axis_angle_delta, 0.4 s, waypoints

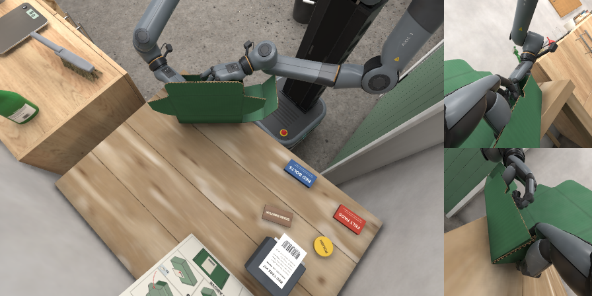R 615 -134 15, 21 37 -91, -22 92 32, 5, tips 6 38 121, 24 52 119, 6 66 123, -16 82 121. L 508 -93 48, 51 -21 -84, -79 29 -55, 15, tips 12 -24 107, 26 -66 109, 6 -44 75, -13 -41 67. Base. Camera 783 318 754, -20 -27 -94, -76 65 -2

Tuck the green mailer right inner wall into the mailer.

right position: 0.5 -0.2 -0.4; rotation: 0.52 0.85 0.00 0.5; gripper: 0.0; thumb: 1.3 2.5 -1.0; index: 0.0 0.1 0.1; middle: 0.0 -0.2 -0.1; ring: 0.0 -0.5 -0.1
left position: 0.5 -0.3 -0.3; rotation: 0.53 0.85 0.00 0.5; gripper: 2.2; thumb: 1.2 0.7 0.1; index: 0.0 -0.2 0.0; middle: 0.0 0.0 0.0; ring: 0.0 0.0 0.0
base: 0.0 0.0 -0.1
